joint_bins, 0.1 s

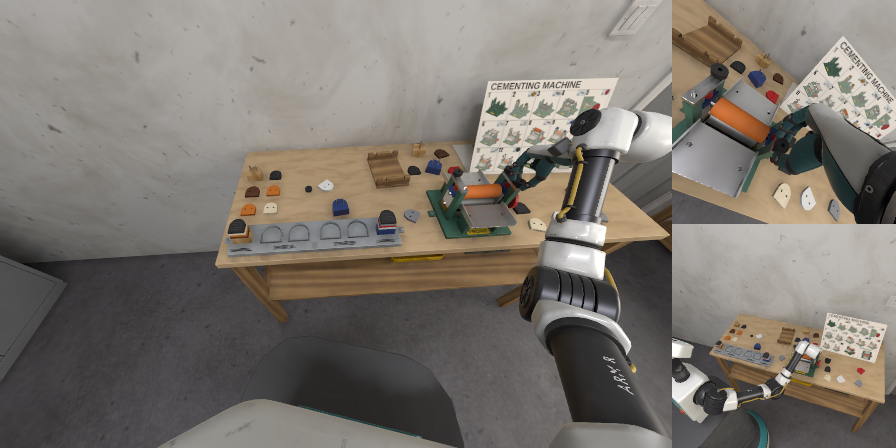R joints 56 24 73 31 -90 -18, 647 -385 155, 0 0 -100, 97 25 1, 20, tips 15 29 125, 24 64 125, 7 65 126, -10 40 66, -22 39 59. Torso joints 288. Base. Camera 108 11 578, 59 13 -80, 19 -98 -2

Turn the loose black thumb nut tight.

125 123 133 110 130 150 27 129 136 126 128 124 127 127 124 126 128 128 126 129 129 126 128 128 128 128
